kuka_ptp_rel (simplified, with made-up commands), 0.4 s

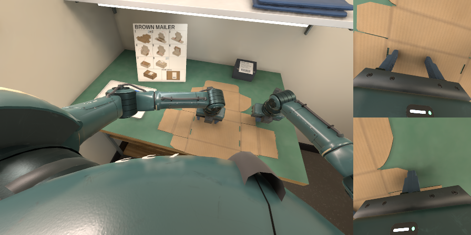R joints 56 20 -66 59 44 -67 29, 623 -166 16, 34 -1 -94, 14 -99 7, 0. L joints 54 17 -77 80 39 -79 72, 519 59 17, 31 5 -95, 15 -99 0, 71. Torso joints 448. Base. Head 24 53. Camera 93 30 567, 55 24 -80, 41 -91 0

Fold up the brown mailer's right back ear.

R: PTP_REL {A1 1.72, A2 0.94, A3 1.62, A4 5.70, A5 0.91, A6 -5.22, A7 2.42}
L: PTP_REL {A1 0.00, A2 0.00, A3 0.01, A4 -0.05, A5 0.03, A6 0.04, A7 -0.05}
L: GRIP(71.7)
